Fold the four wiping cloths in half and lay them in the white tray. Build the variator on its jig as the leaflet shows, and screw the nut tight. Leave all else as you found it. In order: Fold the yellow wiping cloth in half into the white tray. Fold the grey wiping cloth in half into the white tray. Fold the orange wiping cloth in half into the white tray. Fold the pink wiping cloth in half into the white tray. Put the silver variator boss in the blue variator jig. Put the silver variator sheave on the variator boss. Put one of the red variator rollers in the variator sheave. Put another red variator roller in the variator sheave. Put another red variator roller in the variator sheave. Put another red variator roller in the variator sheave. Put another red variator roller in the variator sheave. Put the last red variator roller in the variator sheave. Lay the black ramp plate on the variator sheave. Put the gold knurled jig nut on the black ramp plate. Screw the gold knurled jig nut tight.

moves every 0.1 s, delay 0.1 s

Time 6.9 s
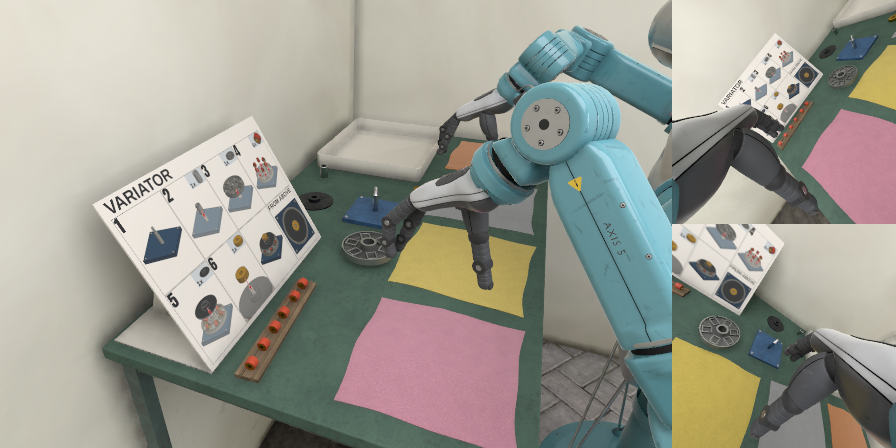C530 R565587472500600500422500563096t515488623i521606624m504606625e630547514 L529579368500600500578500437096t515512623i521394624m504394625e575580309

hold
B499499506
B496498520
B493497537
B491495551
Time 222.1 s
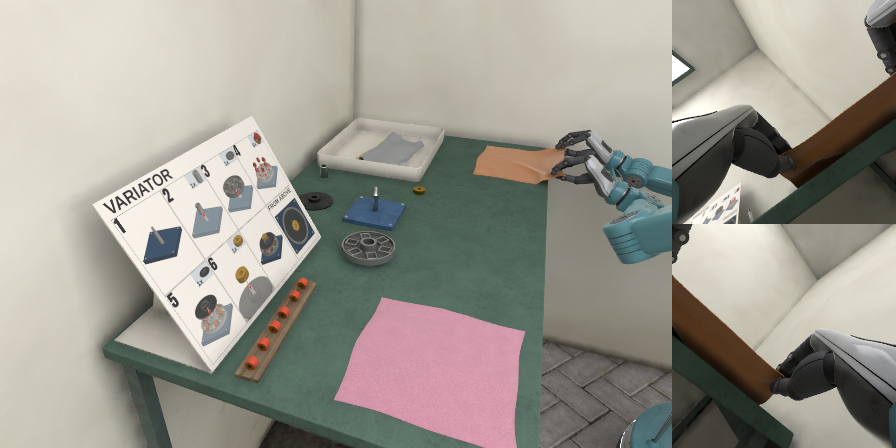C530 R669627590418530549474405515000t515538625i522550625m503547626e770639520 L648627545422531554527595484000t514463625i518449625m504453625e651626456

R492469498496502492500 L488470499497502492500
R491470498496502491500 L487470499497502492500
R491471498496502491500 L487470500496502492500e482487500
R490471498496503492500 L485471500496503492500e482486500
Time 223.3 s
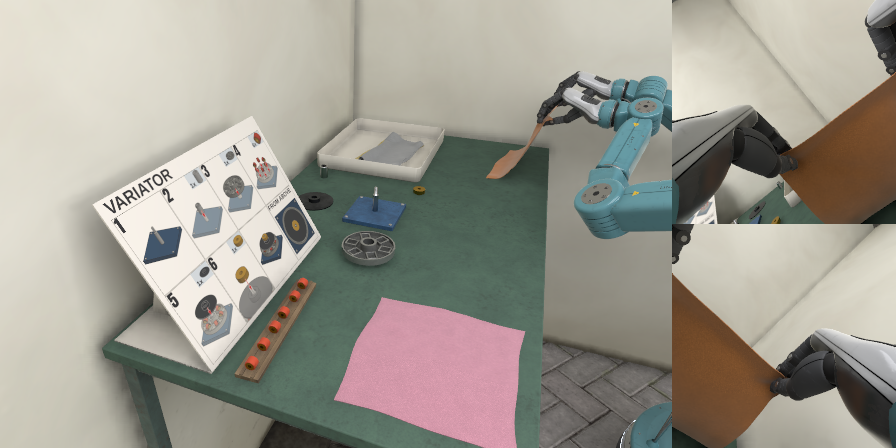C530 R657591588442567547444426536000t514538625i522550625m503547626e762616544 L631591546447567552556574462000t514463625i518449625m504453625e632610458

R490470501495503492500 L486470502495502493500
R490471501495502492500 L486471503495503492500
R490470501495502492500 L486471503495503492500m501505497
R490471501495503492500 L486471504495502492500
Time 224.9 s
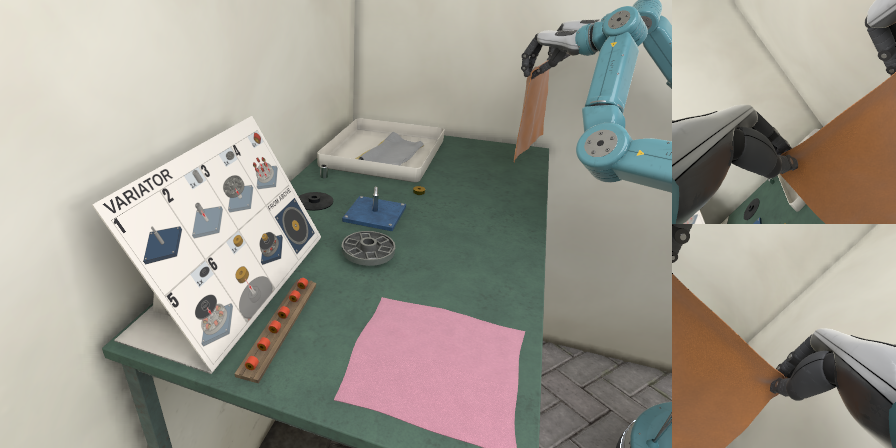C530 R649564589466587537431450553000t514538625i522549625m503547626e736581549 L619564550471586541568549446000t514463625i518450625m504453625e630584466

B502501501
B509503502
B520507505
B531512509
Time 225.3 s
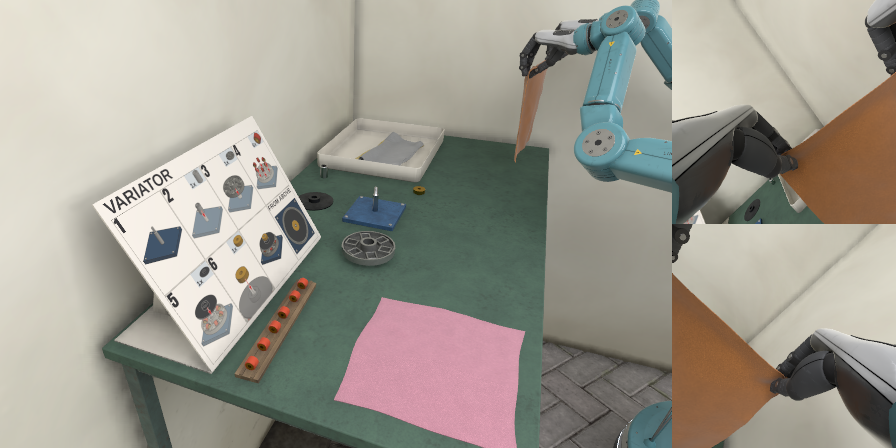C530 R646563590466586537431450553000t514538625i522549625m503547626e735581550 L616563550471586541568549446000t514463625i518450625m504453625e629584467

B540516512
R498500500 B548519514
B554521516
B558522517
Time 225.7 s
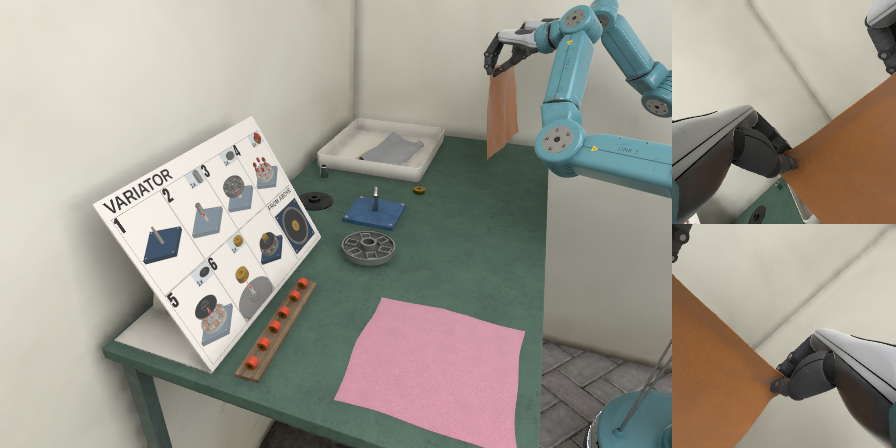C530 R622563596464586536429450550000t514538625i522549625m503547626e714581559 L594563555469586540570549449000t514463625i518450625m504453625e612584472

B559523517
B558523517
B555521517
B549519515
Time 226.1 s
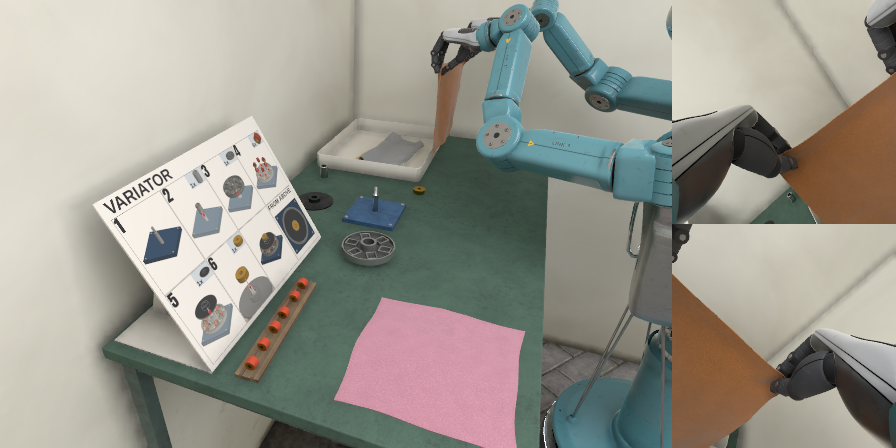C530 R588564604463587534427450546000t514538625i522549625m503547626e683581571 L562564561467586538573549452000t514463625i518450625m504453625e585584479

B542516512
B533513510
B523509507
B512505504
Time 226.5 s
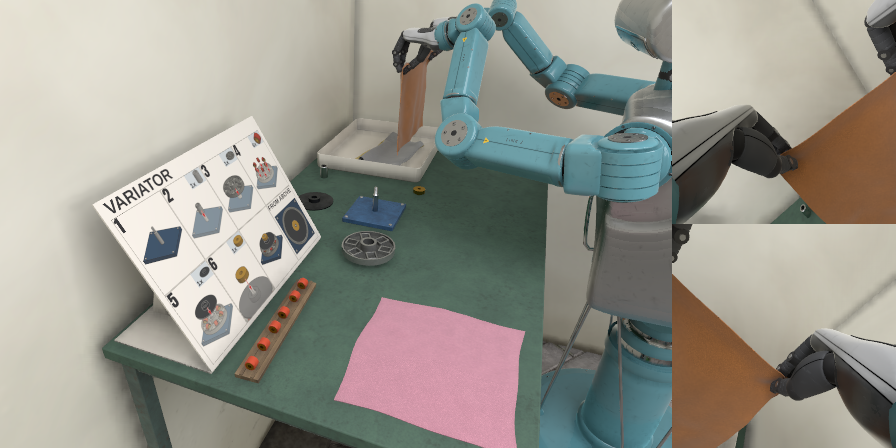C530 R565564608462587532425451544000t514538625i522549625m503547626e659581579 L540564564466586537575549455000t514463625i518450625m504453625e565584483

hold
hold
hold
hold
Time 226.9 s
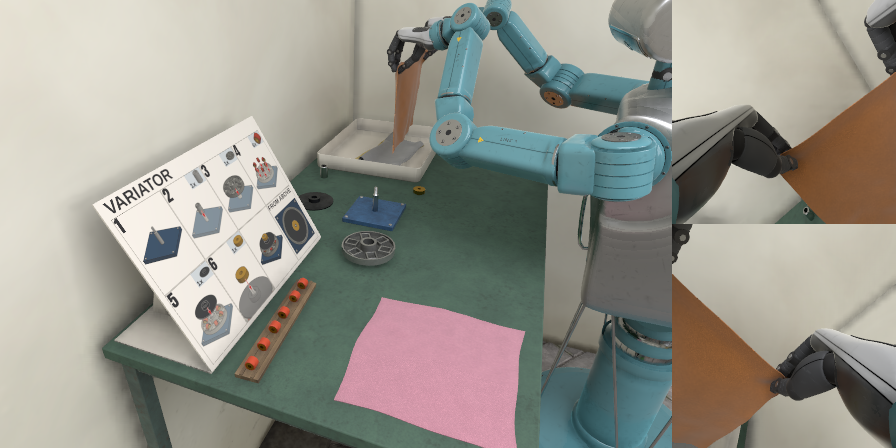C530 R563563607461586532425450543000t514538625i522549625m503547626e655581580 L539563564466586537575549455000t514463625i518450625m504453625e562584483

hold
hold
hold
hold
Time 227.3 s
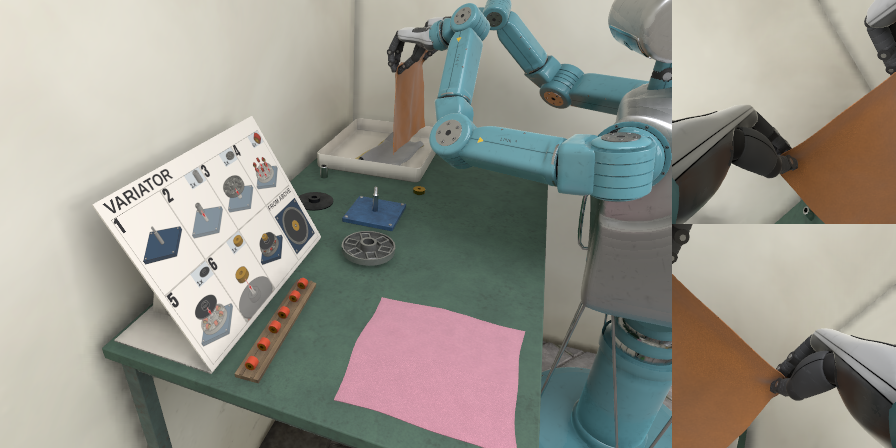C530 R563564607461586532425450543000t514538625i522549625m503547626e655581580 L539564564466586537575549455000t514463625i518450625m504453625e562584483

hold
R500500500 L500500500
hold
hold
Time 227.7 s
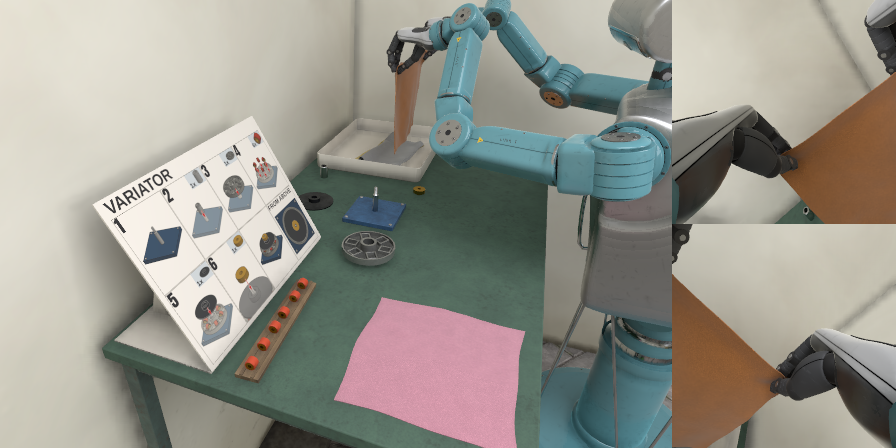C530 R562564608461586532425450543000t514538625i522549625m503547626e655581580 L539564564466586537575549455000t514463625i518450625m504453625e562584483

hold
hold
hold
hold
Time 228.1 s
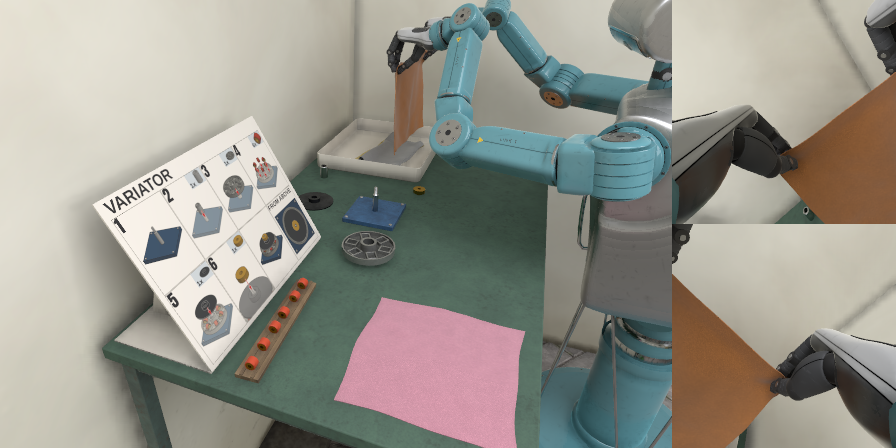C530 R562564608461586532425450543000t514538625i522549625m503547626e655581580 L539564564466586537575549455000t514463625i518450625m504453625e562584483

hold
hold
hold
hold
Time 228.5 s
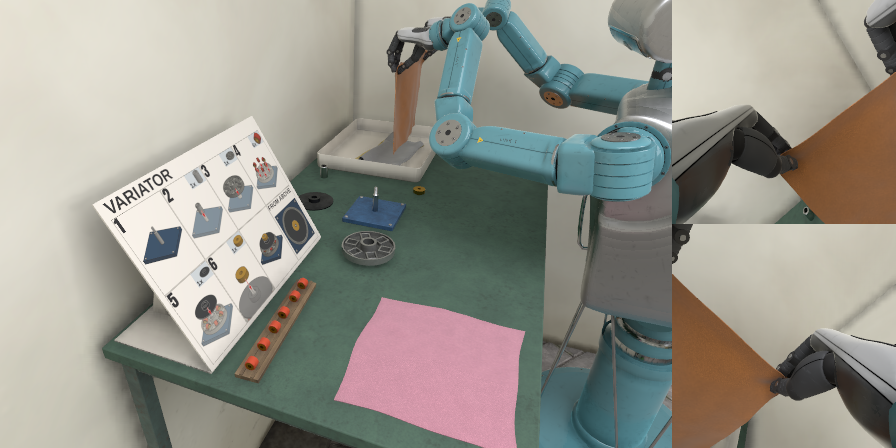C530 R562564608461586532425450543000t514538625i522549625m503547626e655581580 L539564564466586537575549455000t514463625i518450625m504453625e562584483

hold
hold
hold
hold
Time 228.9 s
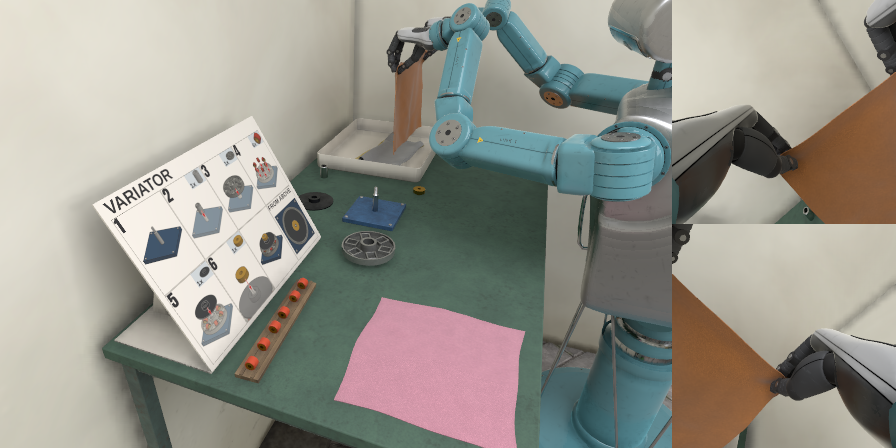C530 R562564608461586532425450543000t514538625i522549625m503547626e655581580 L539564564466586537575549455000t514463625i518450625m504453625e562584483

hold
hold
hold
hold
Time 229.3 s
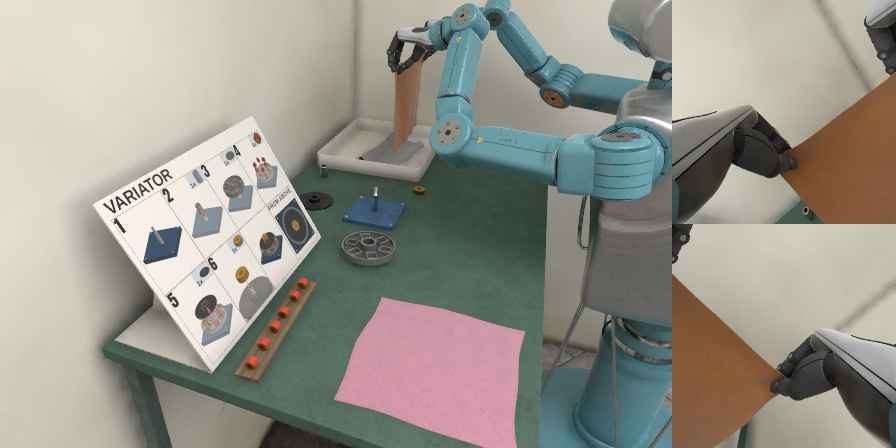C530 R562564608461586532425450543000t514538625i522549625m503547626e655581580 L539564564466586537575549455000t514463625i518450625m504453625e562584483

R501501501 L501501501
R503503502500500499500 L502503501500500499500
R505504503499501499500 L503504503499501499500
R506505503499501498500 L504505504499501498500
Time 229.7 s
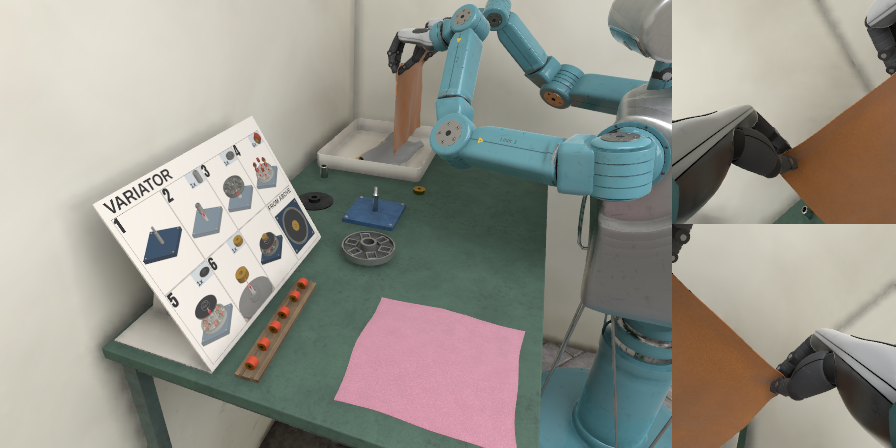C530 R563565608462587532424451544000t514538625i522549625m503547626e655581580 L539564564466587537575548455000t514463625i518450625m504453625e562585483

R507507504499501498500 L506507504499501498500
R507508505498501498500 L506508504499501498500e500499500
R508508505498501498500 L506508505498501498500e499496500
R508508504499501497500 L506508505498501497500e499496500
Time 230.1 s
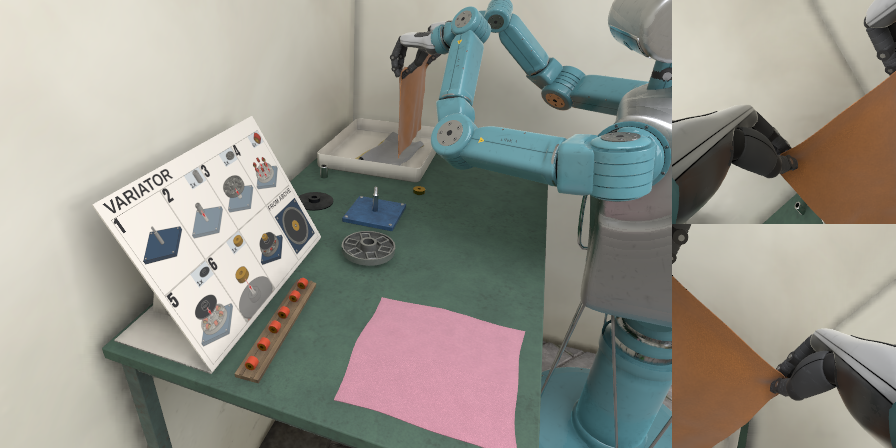C530 R566567610465589531424454546000t514538625i522549625m503547626e657582581 L542567566469588536576545453000t514463625i518450625m504453625e563585484

R507507504 L506508505
R506506504499500498500 L505506504499501498500
R505504503 L504504503
R504503502499501499500 L503503502e499497499
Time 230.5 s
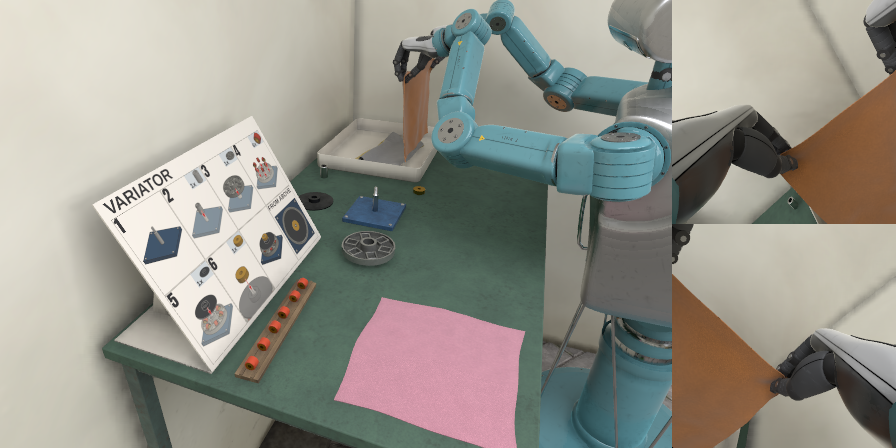C530 R569570611468590530423457547000t514538625i522549625m503547626e659584582 L544570568473590534577542451000t514463625i518450625m504453625e563584485

Le497496498
hold
hold
hold
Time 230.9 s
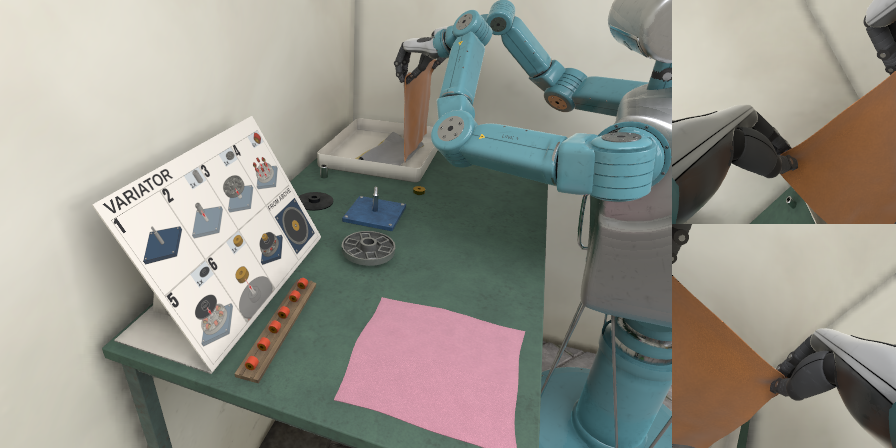C530 R570571611469590530423458548000t514538625i522549625m503547626e660584582 L545571569473590534577542451000t514463625i518450625m504453625e562583484

R500500500
hold
hold
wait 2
R501499500
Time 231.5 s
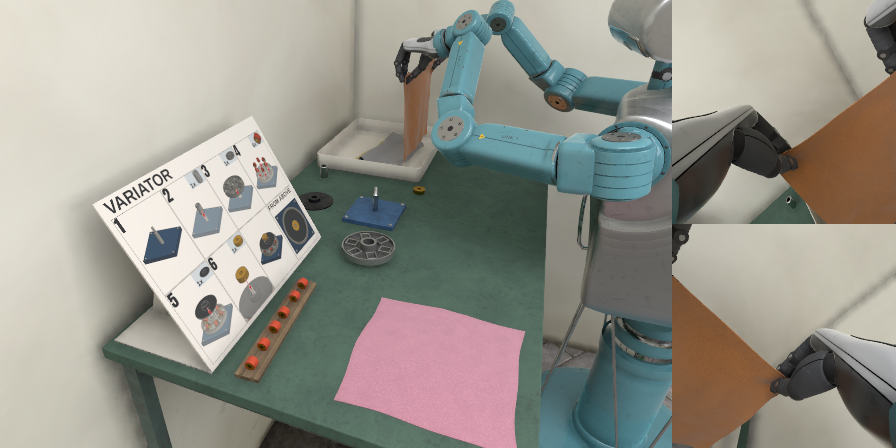C530 R570571611469590530423458548000t514538625i522549625m503547626e660584582 L545571569473590534577542451000t514463625i518450625m504453625e562583484

hold
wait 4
R500502500 L499502500
R499505501 L499504500500500499500
R498508502 L498507501
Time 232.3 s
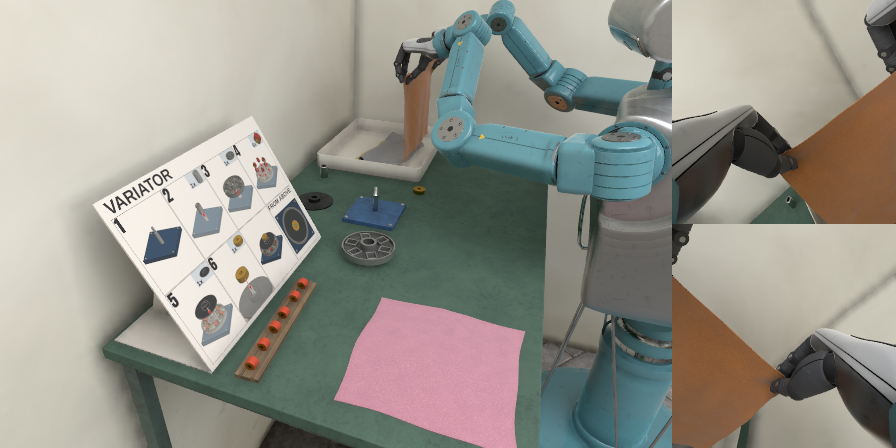C530 R570571611469590530423458548000t514538625i522549625m503547626e660584582 L545572569473590534577542451000t514463625i518450625m504453625e562584484

R496508503 L496507502
R493508505500499500500 L492508504500500501500
R489508506 L489508506
R488508507500500501500 L487508507500500501500
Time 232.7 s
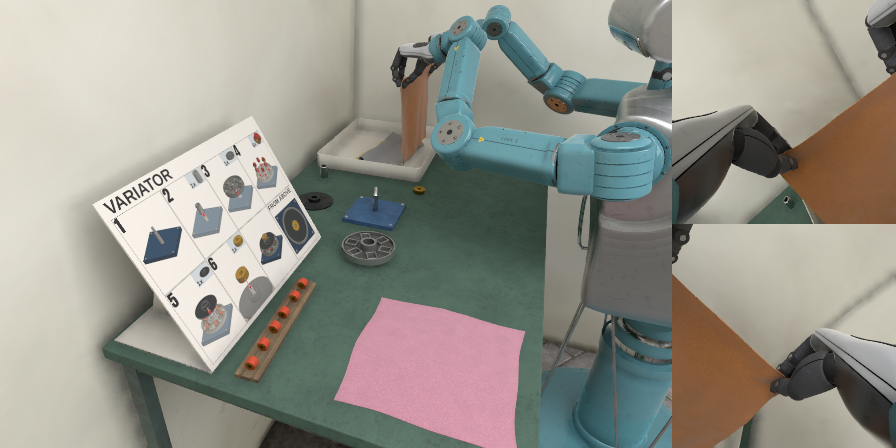C530 R568575613468590529423458547000t514538625i522549625m503547626e659586582 L542575570473590534577542451000t514463625i518450625m504453625e562585484

R488506507501500502500 L487507507501500502500
R488506507501500502500 L488506507
R487506507501500502500 L487506506501500502500
R488506507501500502500 L488505507501500502500
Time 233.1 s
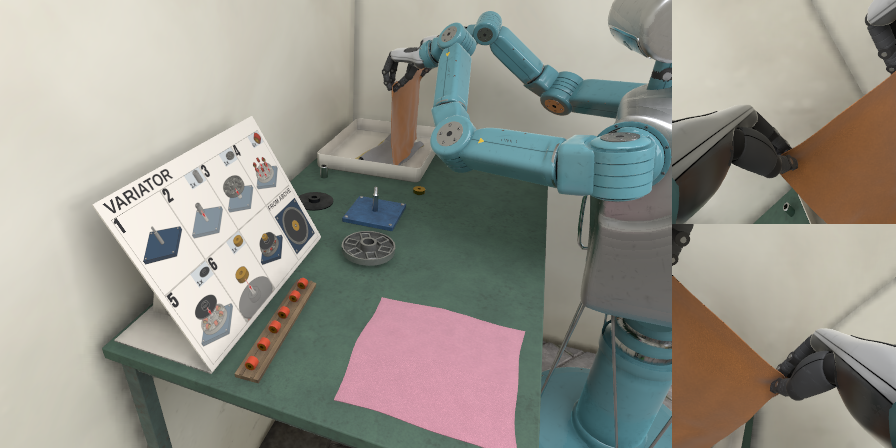C530 R562578616467589530424456547000t514538625i522549625m503547626e657586580 L537578573471589535576543452000t514463625i518450625m504453625e562586484

R488506507502500502500 L488506507501500502500
R489507507502500503500 L489507506502500502500
R489507507502500503500 L488508506502500503500
R489508506501500503500 L488508506
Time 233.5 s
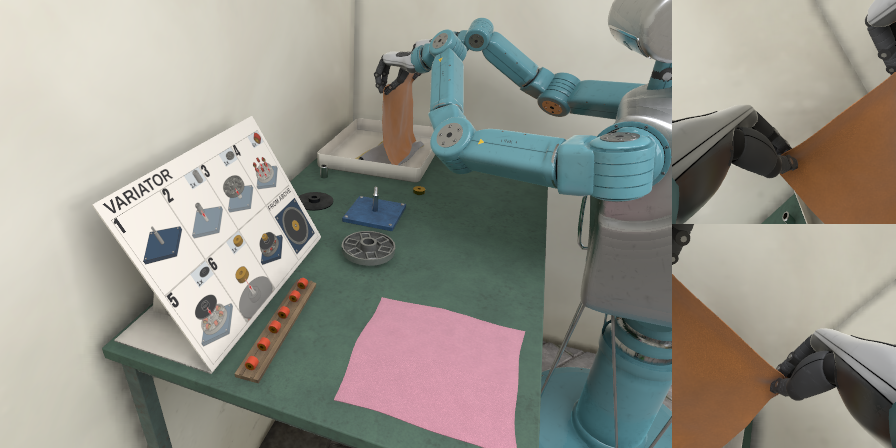C530 R557580619464588532425452546000t514538625i522549625m503547626e654586578 L532580576469588537575547453000t514463625i518450625m504453625e562587483

R489509506501500503500 L489509506501500502500
R490510506502500503500 L490510505502500503500
R491510506502500503500 L491510505502500503500
R491511506502500503500 L491510505502500503500
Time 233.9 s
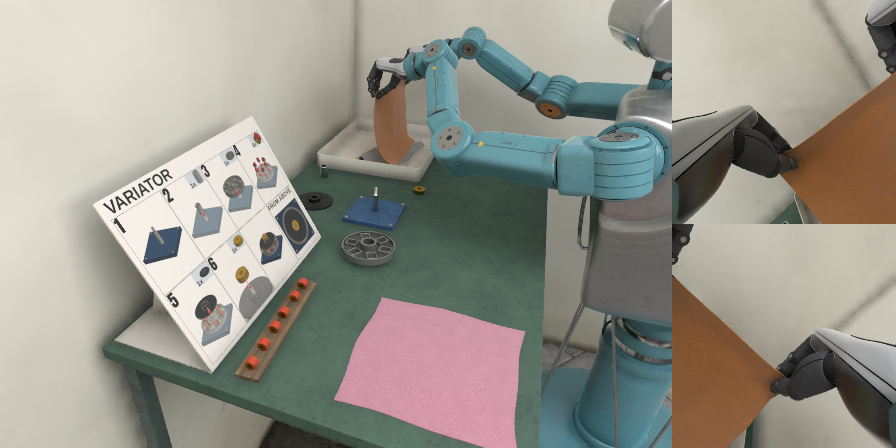C530 R553584622460585534427448545000t514538625i522549625m503547626e652588577 L527584579465586538573550454000t514463625i518450625m504453625e562588483

R491511505502500503500 L491511505502500503500
R491511505501500503500 L491512505502500503500
R492511505501500503500 L491512505501500503500
R492512505502500503500 L492512505501500503500
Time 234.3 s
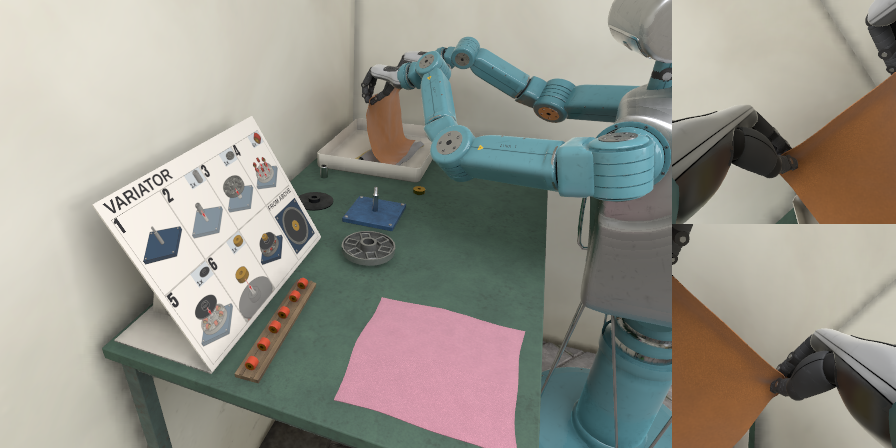C530 R549589624457583536429444544000t514538625i522549625m503547626e650589575 L523589581462583541571555455000t514463625i518450625m504453625e563591483

R492513505502500503500 L492512504502500503500
R492513504502500503500 L492513504502500503500
R493513504502500503500 L492513503502500503500
R494513504 L493513504
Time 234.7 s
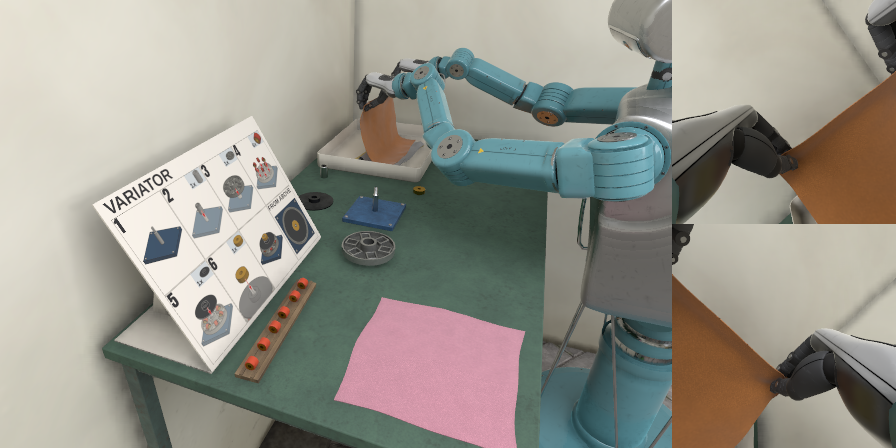C530 R545594626453580538432440542000t514538625i522549625m503547626e649592573 L520594583458580542568559456000t514463625i518449625m504453625e563593483

R494514504501500502500 L493513504501500502500
R494514504501500502500 L494514503501500502500
R494514504 L494514503
R494513504501500501500 L494514503501500501500
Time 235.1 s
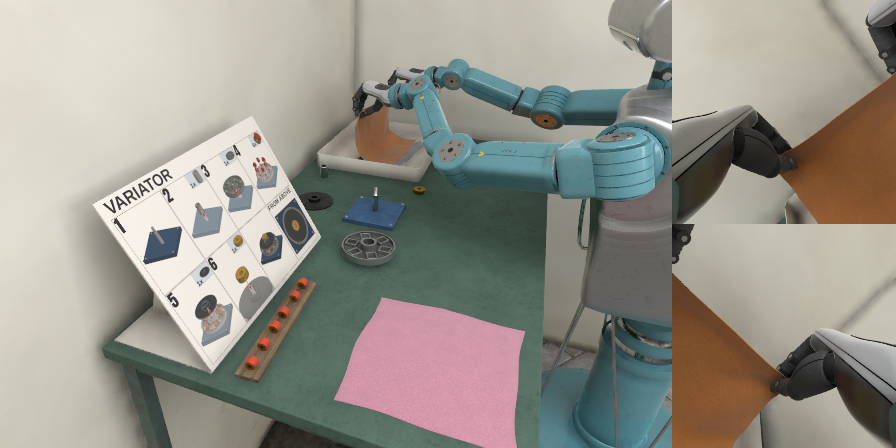C530 R542600628451578539433438541000t514538625i522549625m503547626e647593571 L517600585456578544567561457000t514463625i518449625m504453625e564595483

R494513503 L494514503
R496515502 L496515502i502514495
R498514501 L498514501e500502499
R502515500499500499500 L501514499499500499500
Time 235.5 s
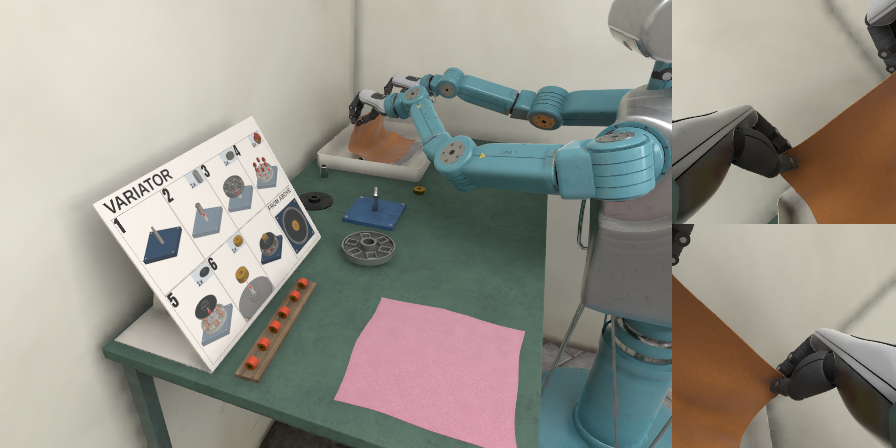C530 R540606629451578540434437541000t514538625i522549625m503547626e644593569 L515606586455578544566562458000t515463625i522450626m504453625e566597483

R504514498498500498500 L504514498499500497500
R506513497498500497500 L506513497498500496500i495511495
R508511496498500496500 L508511495498500497500
R510508494498500496500 L510508494498500497500
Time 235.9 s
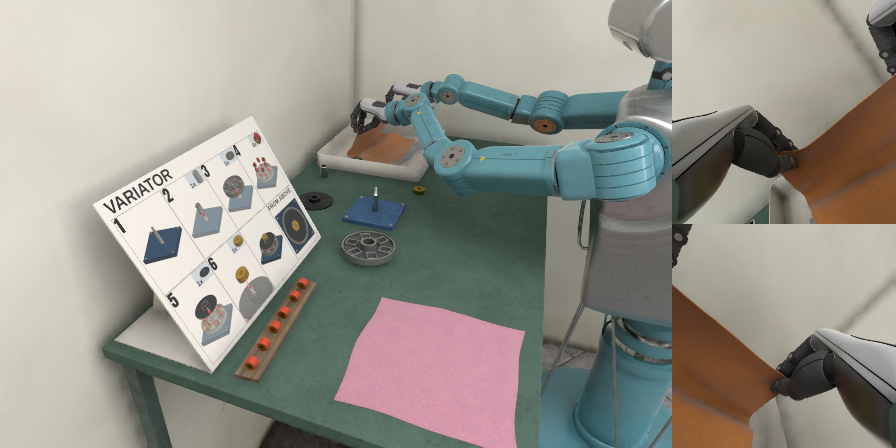C530 R542612628454580538432440542000t514538625i522549625m503547626e646596569 L517612585459580543568558456000t515463625i523451625m505453625e566599482

R511507493498500496500 L511507493498500496500
R512507494498500496500 L511507493498500496500
R512507494497500496500 L511507494497500496500i499513495
R511508494497500496500e511505506 L510509494497500496500
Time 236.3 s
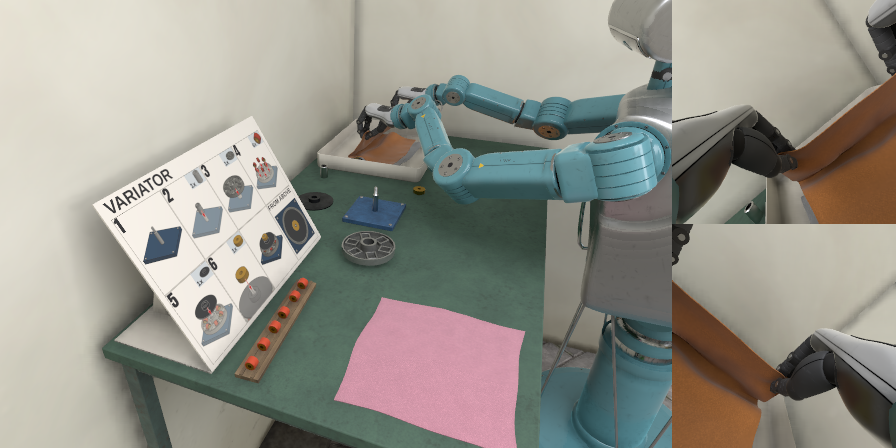C530 R547615625458584536428446544000t514538625i522549625m503547626e650601571 L522615582463584540571554455000t514462625i521450625m504453625e565603480

R510509494498500496500 L510509494498500496500
R509510495498500496500 L509510494498500496500
R509511495498500496500 L509510495498500496500i495511495
R509511495498500497500 L509510496498500497500
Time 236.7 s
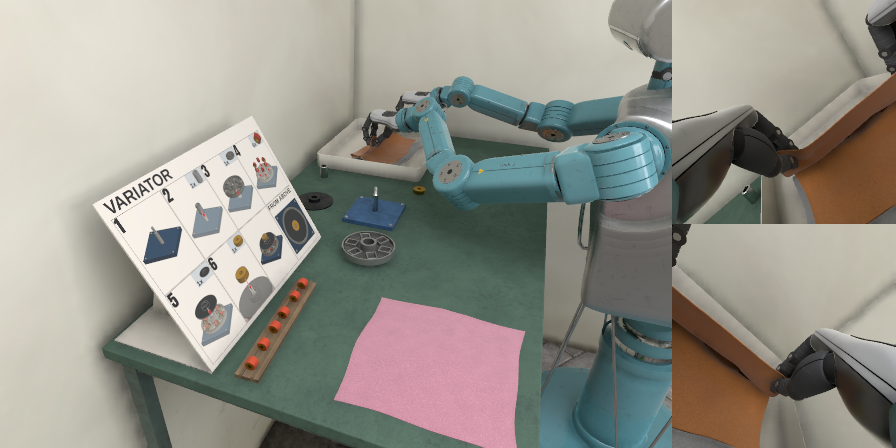C530 R551619623463587533426451546000t514538625i522549625m503547626e654603573 L526619580468587537574548453000t515463625i525452625m504453625e565605478

R509510495498500497500 L509511495498500497500
R507510496 L508510496498500498500
R506509497499500498500 L506509496
R505507498 L505507497499500499500
